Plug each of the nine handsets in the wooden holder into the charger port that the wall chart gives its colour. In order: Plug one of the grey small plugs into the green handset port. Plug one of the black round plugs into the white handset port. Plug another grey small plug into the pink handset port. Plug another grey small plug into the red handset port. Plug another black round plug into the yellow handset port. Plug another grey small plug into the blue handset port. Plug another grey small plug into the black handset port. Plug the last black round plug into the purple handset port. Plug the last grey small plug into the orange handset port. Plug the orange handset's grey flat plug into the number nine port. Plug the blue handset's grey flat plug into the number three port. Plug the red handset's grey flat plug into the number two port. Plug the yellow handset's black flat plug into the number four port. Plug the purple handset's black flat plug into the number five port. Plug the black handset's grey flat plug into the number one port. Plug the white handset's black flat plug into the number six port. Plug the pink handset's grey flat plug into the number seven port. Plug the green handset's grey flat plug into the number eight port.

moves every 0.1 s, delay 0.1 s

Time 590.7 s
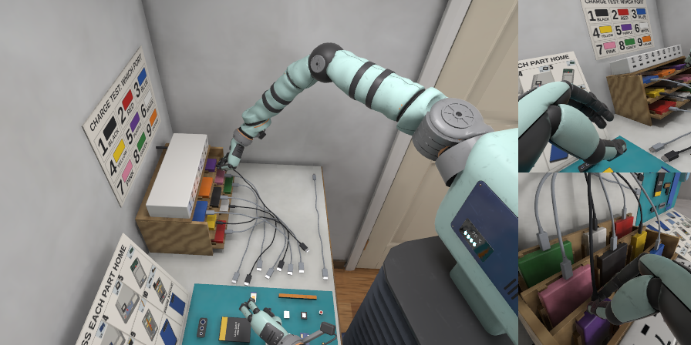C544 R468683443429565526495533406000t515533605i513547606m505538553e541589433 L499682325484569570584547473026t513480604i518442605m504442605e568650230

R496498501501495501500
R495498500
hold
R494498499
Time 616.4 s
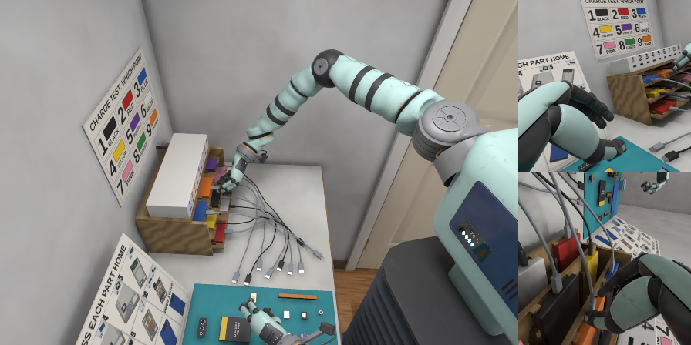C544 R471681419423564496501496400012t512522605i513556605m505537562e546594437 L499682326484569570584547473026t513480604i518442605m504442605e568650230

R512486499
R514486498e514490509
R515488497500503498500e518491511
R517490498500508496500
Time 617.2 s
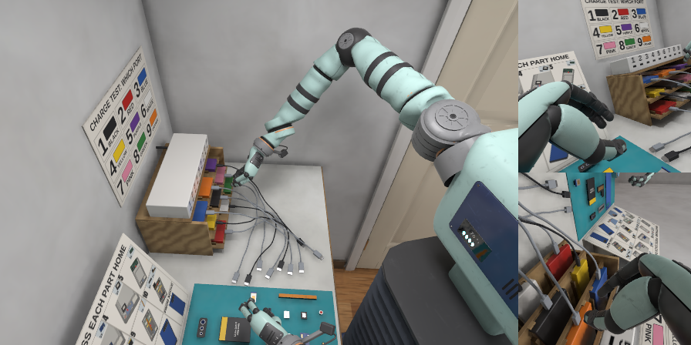C544 R484673418431571513478496403012t512522605i513556605m505537562e562584446 L499682325484569570584547473026t513480604i518442605m504442605e568650230

R519493496500515493500
R518494495500515494500
R518494494499514494500
R517495493499514493500
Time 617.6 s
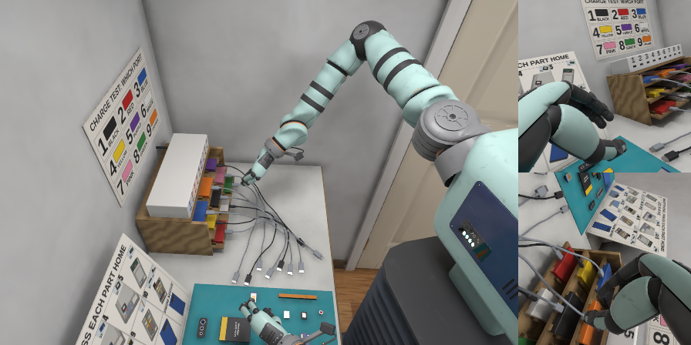C544 R492671416443578526456498410012t512522605i513556605m505537562e569581448 L499682326484569570584547473026t513480604i518442605m504442605e568650230

R517496493500514493500
R518496495500515493500e507497501
R519497495500517492500e507500501
R519498494500517492500
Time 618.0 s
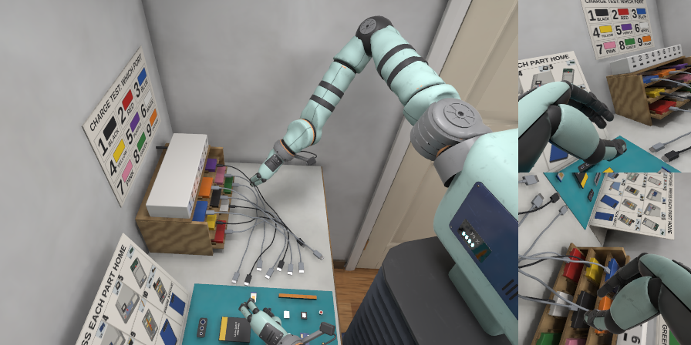C544 R500670414459584537437504423012t512522605i513556605m505537562e572579448 L499682326484569570584547473026t513480604i518442605m504442605e568651230

R519498494498514491500
R519498494494510490500
R519499494491506489500
R519501493488503488500
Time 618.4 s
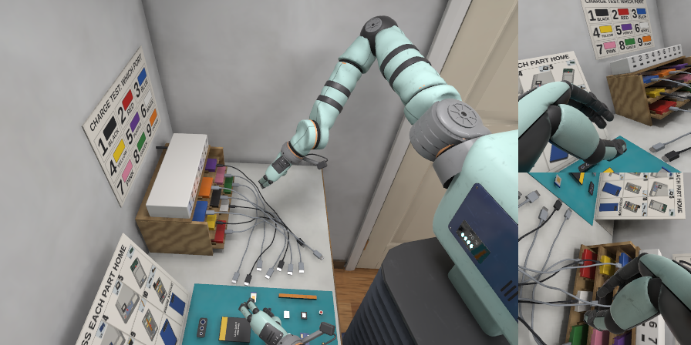C544 R509671412478591535426508433012t512522605i513556605m505537562e576580449 L499682325484569570584547473026t513480604i518442605m504442605e568651230

R518503490486501489500
R517504488486501489500e501498500
R517506486486501488500
R517508485485501488500
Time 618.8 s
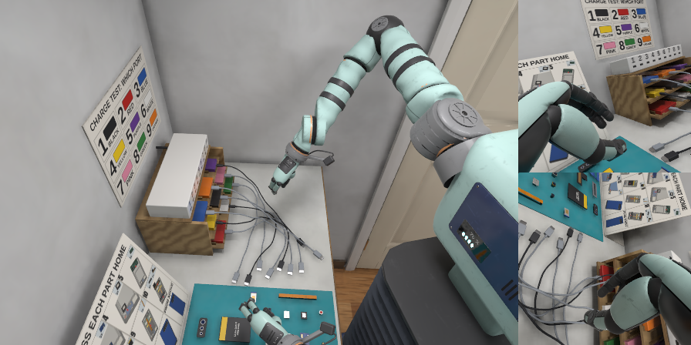C544 R517673406495599515427507432012t512522605i513556605m505537562e577579449 L499682326484569570584547473026t513480604i518442605m504442605e568650230

R517510484485501489500
R517511483486500489500e489504499
R517512484486500489500e488507499
R516512484487501489500e488510500
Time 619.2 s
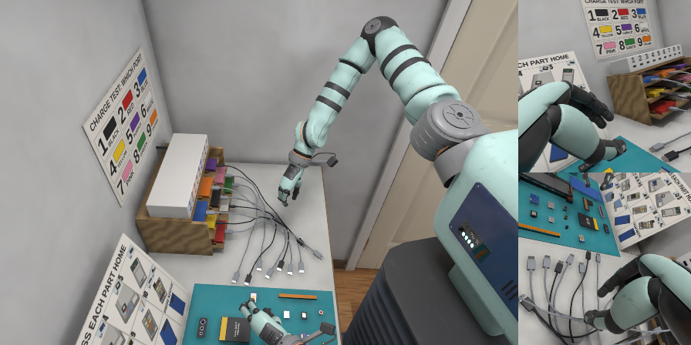C544 R524679399512599493427504432012t512522605i513556605m505537562e573581449 L499682325484569570584547473026t513480604i518442605m504442605e568651230

R514511485488501490500
R514511486489501491500
R513509487489501493500
R512510488490500493500
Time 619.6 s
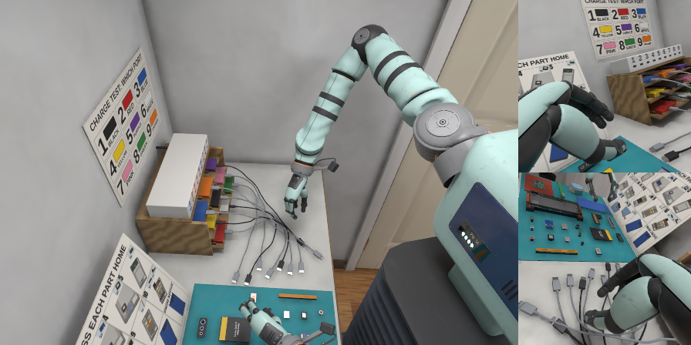C544 R530684393524594477426502432012t512522605i513556605m505537562e569586449 L499682326484569570584547473026t513480604i518442605m504442605e568651230

R514513487490500492500
R517517486489501491500
R519523486489502492500
R519527486491501493500e512544504
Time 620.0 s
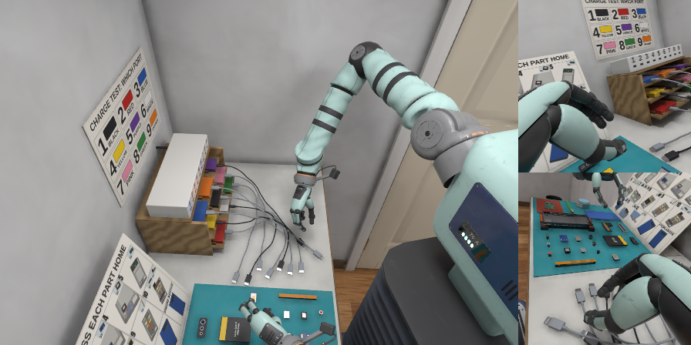C544 R537692386535585462426501433012t512522605i513556605m505537562e572601451 L499682325484569570584547473026t513480604i518442605m504442605e568651230

R516527488492500495500e511542501
R512525491494501496500e511538498
R508522493497501497500e509531497
R506519495e507525497
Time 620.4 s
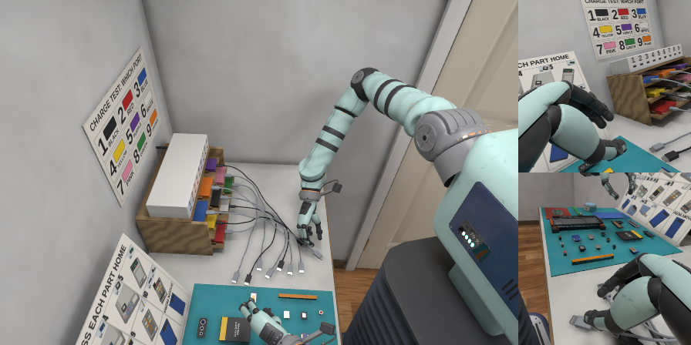C544 R542704382541579454425499433012t512522605i513556605m505537562e577617451 L499682325484569570584547473026t513480604i518442605m504442605e568650230

R504515496e505519497
R502511497e504514497
R502507499e503510498
R501504500e502507499
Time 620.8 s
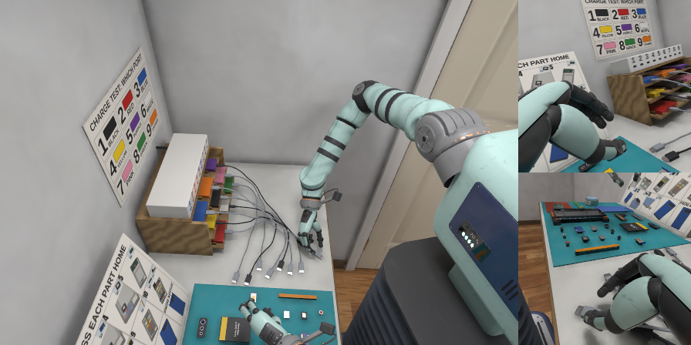C544 R543710381541579454425500434012t512522605i513556605m505537562e579624450 L499682326484569570584547473026t513480604i518442605m504442605e568651230

R501501499e501504499
hold
hold
hold
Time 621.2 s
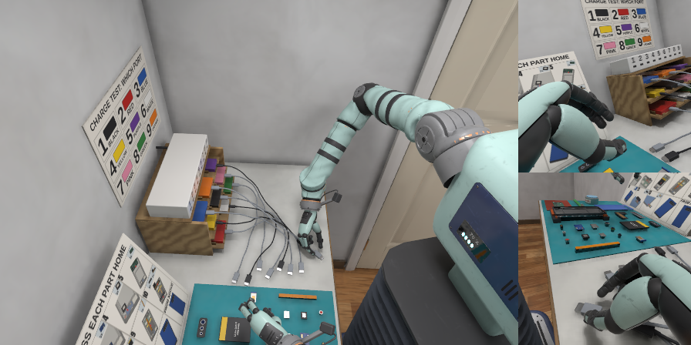C544 R543710381541579454425500434012t512522605i513556605m505537562e579625450 L499682325484569570584547473026t513480604i518442605m504442605e568651230

hold
R500499500500499500500
hold
R500500499500498500500e502505498
R500502499500497501500e502507498
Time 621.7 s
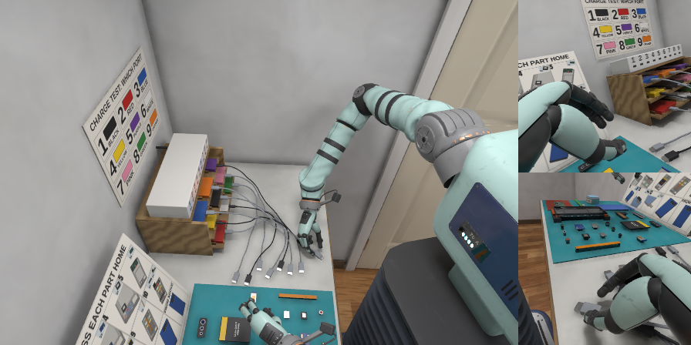C544 R542711381542579454427500432012t512522605i513556605m505537562e580626449 L499682325484569570584547473026t513480604i518442605m504442605e568651230

R500503499501497501500e500507497
R500504499501497500500e499508497
R500503499500497500500e500508497
R501504499500498500500e501509497
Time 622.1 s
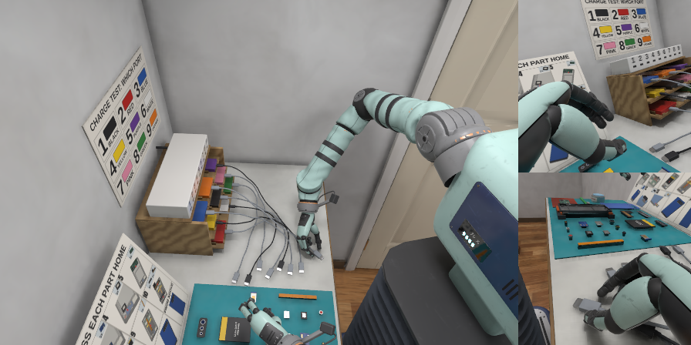C544 R542713381544579457430499429012t512522605i513556605m505537562e580629448 L499682326484569570584547473026t513480604i518442605m504442605e568651230

R501504499
R501504499
R501498499
hold
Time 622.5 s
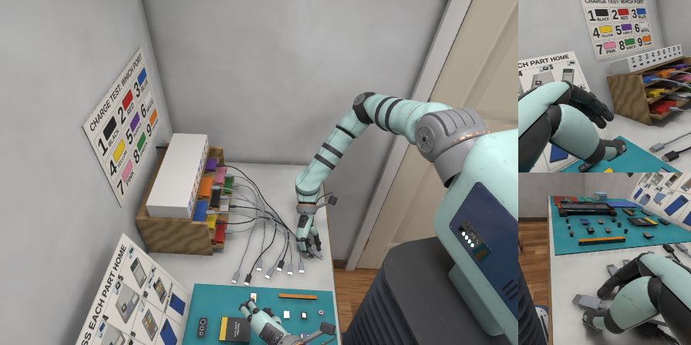C544 R542714381544579457430500428012t513522605i513556605m505537562e580631448 L499682325484569570584547473026t513480604i518442605m504442605e568651230

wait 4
Rt500501500
Rt500506500i500496500
hold
Rt500505500i500495500
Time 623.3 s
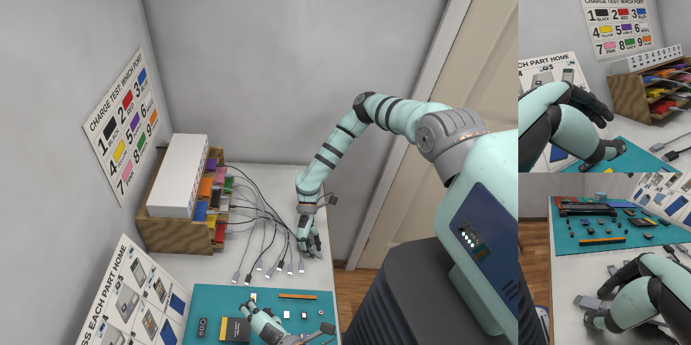C544 R542714381544579457430500428009t513525605i513555605m505537562e580631448 L499682325484569570584547473026t513480604i518442605m504442605e568651230

Rt500505500i500495500
Rt500501500i500499500
R501499500t500505498i500496498
R501500500t500509497i501492497m500499498
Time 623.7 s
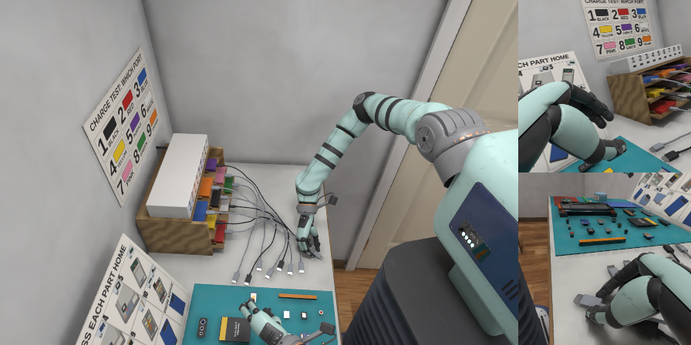C544 R542714381544579457430500428005t513527605i513553606m505537562e580631448 L499682325484569570584547473026t513480604i518442605m504442605e568651230

R501500499t501512496i502489496m500500497
hold
Rm500500497
Rm500500497
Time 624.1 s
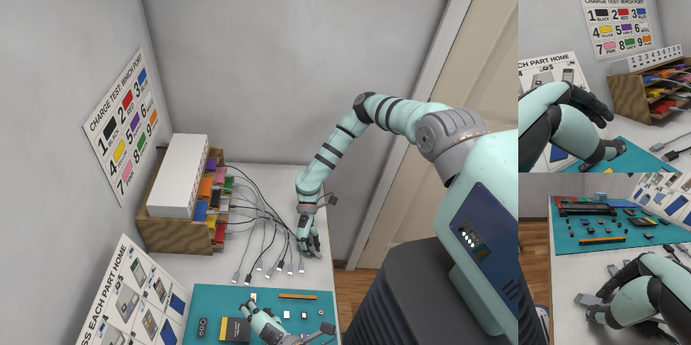C544 R542714381544579457430500428003t514528604i514551605m505537558e580631448 L499682326484569570584547473026t513480604i518442605m504442605e568651230

Rt500511496
Rm500500497
hold
hold
Rm500500498
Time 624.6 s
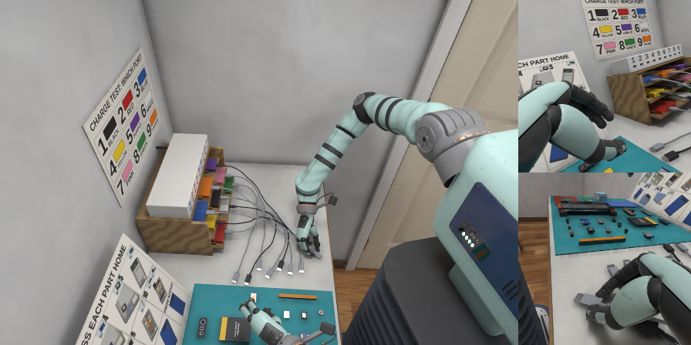C544 R542714381544579457430500428003t514529604i514551605m505537555e580631448 L499682326484569570584547473026t513480604i518442605m504442605e568651230

Re512511498
Re524522495
R501499499e528526491
Re529529487
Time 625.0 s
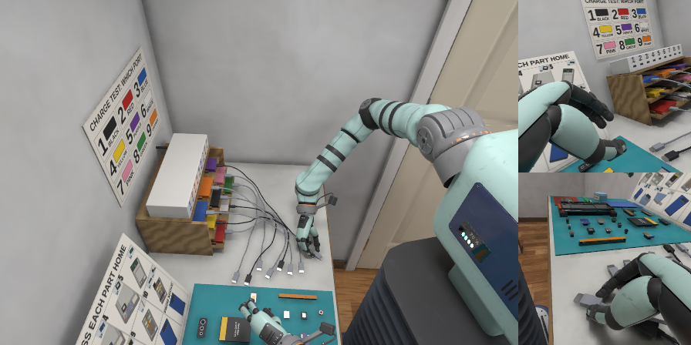C544 R542714381544579457430500428003t513529604i514551605m505537554e588638446 L499682325484569570584547473026t513480604i518442605m504442605e568651230

Re529531483
Re528533479
Re526533474
R501498500e517521481
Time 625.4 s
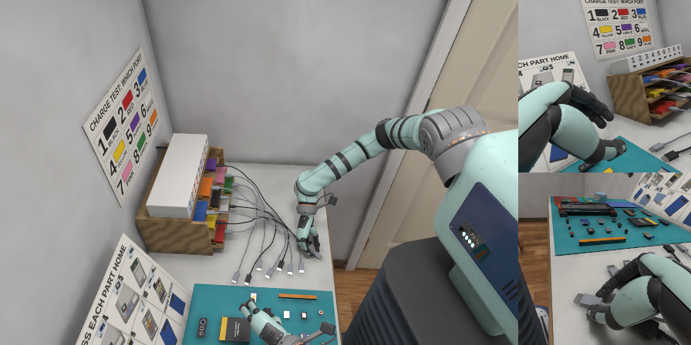C544 R542714381544579457430500428003t513529604i514552605m505537554e601652437 L499682325484569570584547473026t513480604i518442605m504442605e568651230

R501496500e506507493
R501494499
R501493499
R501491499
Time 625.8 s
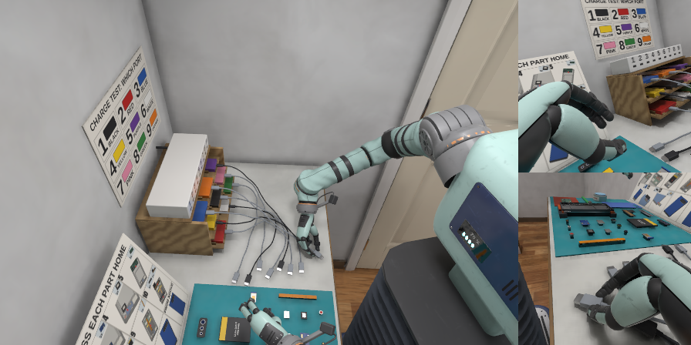C544 R542713381544579457430500428002t513529604i514552605m505537554e603653435 L499682326484569570584547473026t513480604i518442605m504442605e568651230

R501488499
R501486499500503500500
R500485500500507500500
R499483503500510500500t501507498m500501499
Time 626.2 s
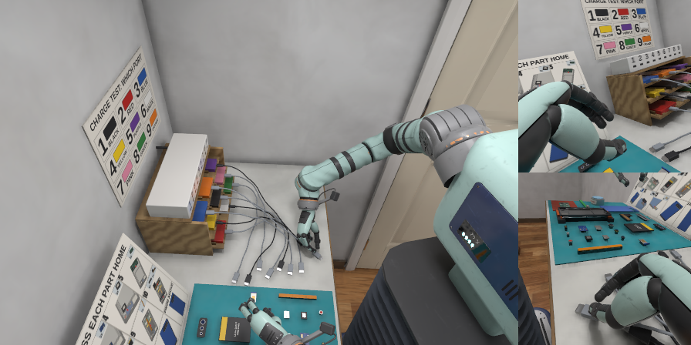C544 R542708381542579455427500432000t513536602i514545603m505537553e605650438 L499682325484569570584547473026t513480604i518442605m504442605e568651230

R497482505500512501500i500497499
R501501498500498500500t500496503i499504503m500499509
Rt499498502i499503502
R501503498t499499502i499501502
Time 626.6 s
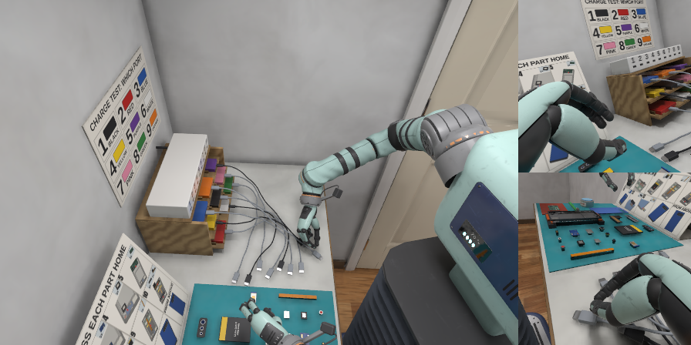C544 R541706381541579454425500434000t513534604i514548605m505536559e605649438 L499682325484569570584547473026t513480604i518442605m504442605e568651230

Rt499503501i500496501
Rt500504500
Rt500496500i500501500
R501501499499499500500t500489499i499509499
